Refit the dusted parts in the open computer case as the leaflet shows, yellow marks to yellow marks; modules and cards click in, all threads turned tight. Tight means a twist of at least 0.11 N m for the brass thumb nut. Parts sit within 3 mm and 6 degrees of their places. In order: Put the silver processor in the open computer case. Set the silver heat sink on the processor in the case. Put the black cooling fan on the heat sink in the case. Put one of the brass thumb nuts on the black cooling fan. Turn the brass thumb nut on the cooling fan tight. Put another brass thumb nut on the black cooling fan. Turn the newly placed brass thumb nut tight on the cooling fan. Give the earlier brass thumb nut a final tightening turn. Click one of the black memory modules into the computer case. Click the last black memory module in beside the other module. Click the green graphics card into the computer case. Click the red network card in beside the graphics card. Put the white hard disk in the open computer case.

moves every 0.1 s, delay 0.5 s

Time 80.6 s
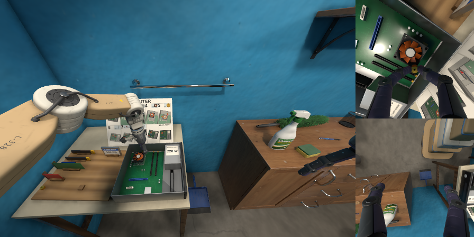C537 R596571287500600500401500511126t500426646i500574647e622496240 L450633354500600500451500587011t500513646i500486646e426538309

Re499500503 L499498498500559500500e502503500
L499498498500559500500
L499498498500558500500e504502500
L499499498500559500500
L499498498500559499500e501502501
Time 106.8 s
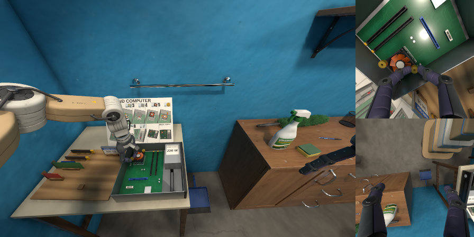C537 R596569288500600500401500511126t500426646i500574647e622496240 L438632340500600500440500420011t500513646i500486646e406535306

L499499499500561500500e501501501
L499499499500561500500e500503501
L499499498500560500500
L499499498501561500500e500502500
L499499498501560500500
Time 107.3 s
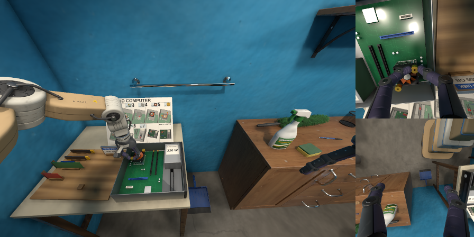C537 R596569287500600500401500511126t500426646i500574647e622495240 L438632340500600500401500516011t500514646i500487646e407533306

L499499499500560500500e502501501
L499498499500562500500e503502501
L499499499500562500500e502503501
L499499499500562500500e502502501
L499498499501561500500e501501500
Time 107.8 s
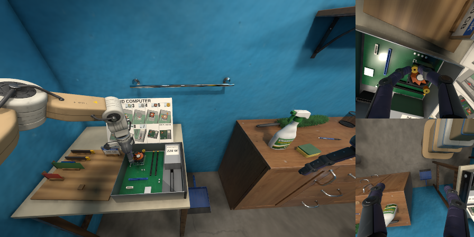C537 R596570287500600500401500511126t500426646i500574647e622496240 L438632341500600500468500595011t500514646i500487647e406533306

L499499499501560500500
L499499499500561500500e502501501
L499498499500562500500e501504501
L499499499500561500500
L500499499500562500500
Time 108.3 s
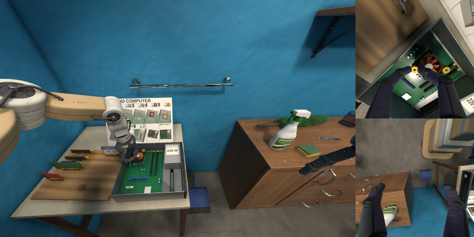C537 R596569287500600500401500511126t500426646i500574647e622496240 L438632341500600500569500572011t500514646i500487647e406533306

L500498499500560500500
L500498499500549499500
L500499499500535499500e506490500
L500499499500519499500
L500498499500507500500
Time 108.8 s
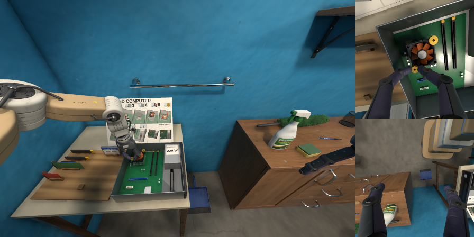C537 R596569288500600500401500511126t500426646i500574647e622496240 L438632340500600500596500473011t500514646i500487647e407533306

hold
hold
L500499499501502500500t500495498i500507498e506497501
L500499499501504500500t500499500i500501500e509493501
L499498499500501500500t500502500i500498500
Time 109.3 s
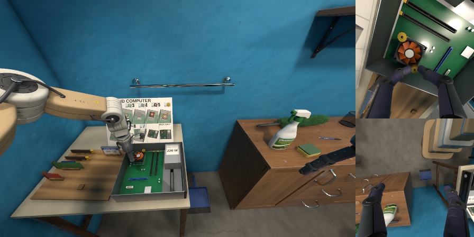C537 R596569287500600500401500511126t500426646i500574647e622496240 L438632341500600500551500414011t500514646i500486647e410528306

L499499499500495500500t500504500i500496500
L499499499500485500500t500504499i500496499
L499499498500475500500t500503500e495512501
L499499499500460500500t500502500i500498500
L499499499500449500500e489518500
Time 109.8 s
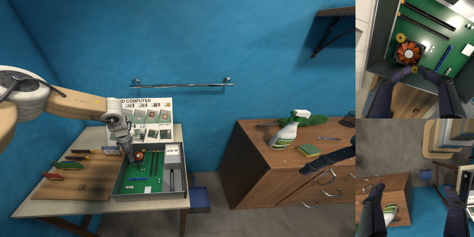C537 R596569288500600500401500511126t500426646i500574647e622496240 L438632341500600500548500412012t500514646i500486647e411526306

L500499499500443500500
L499499498500442500500
L500498499500442500500
L499499499500441500500
L500499499500441500500
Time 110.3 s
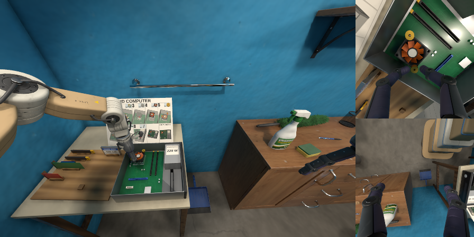C537 R596570288500600500401500511126t500426646i500574647e622496240 L438632341500600500575500434021t500519646i500481646e409529306

L499499499500442500500e499508502
L499499499500442500500
L500499499500441500500
L500500498500442500500e502503502
L500499499500441500500
